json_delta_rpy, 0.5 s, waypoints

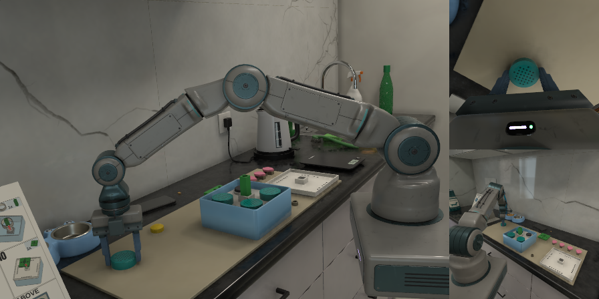R 711 139 26, -1 0 -100, -94 -34 1, 59. Base. Camera 260 975 506, 21 -95 -25, -98 -20 -7

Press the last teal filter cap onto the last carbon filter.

{"arm": {"position": {"x": -0.3, "y": -1.4, "z": 26.7}, "rotation": {"roll": 0.0, "pitch": 0.1, "yaw": 0.0}, "grip": 0.43}, "base": {"forward": 0.0, "left": -0.1, "turn_left": 0.0}}
